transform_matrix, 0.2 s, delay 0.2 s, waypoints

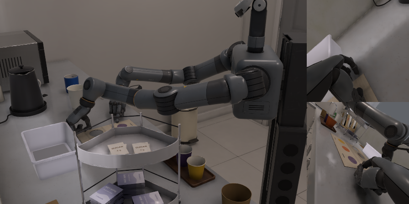R 648 -41 -10, 2 35 -94, 5 93 35, 0, tips 35 77 95, 29 108 122, 6 40 64, -13 38 59. L 768 151 8, -11 -8 -99, -77 -62 13, 21, tips 17 -21 107, 26 -72 109, 6 -44 75, -13 -40 67. Base. Camera 239 1341 688, 16 -91 -39, -99 -16 -2
right matrix: -0.999 0.050 0.019 0.648 0.054 0.935 0.351 -0.041 0.000 0.351 -0.936 -0.010; gripper: 0.000; thumb: 0.035 0.077 0.095; index: 0.029 0.108 0.122; middle: 0.006 0.040 0.064; ring: -0.013 0.038 0.059
left matrix: 0.623 -0.775 -0.110 0.768 -0.782 -0.618 -0.079 0.151 -0.007 0.135 -0.991 0.008; gripper: 0.021; thumb: 0.017 -0.021 0.107; index: 0.026 -0.072 0.109; middle: 0.006 -0.044 0.075; ring: -0.013 -0.040 0.067
base: 0.000 0.000 0.000

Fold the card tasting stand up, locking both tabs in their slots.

right matrix: -0.998 0.052 0.019 0.646 0.055 0.937 0.346 -0.042 0.000 0.346 -0.938 -0.023; index: 0.030 0.110 0.121; middle: 0.006 0.041 0.064; ring: -0.013 0.038 0.060
left matrix: 0.622 -0.775 -0.110 0.768 -0.783 -0.618 -0.075 0.151 -0.010 0.133 -0.991 -0.002; ring: -0.013 -0.041 0.067
base: 0.000 0.000 -0.001
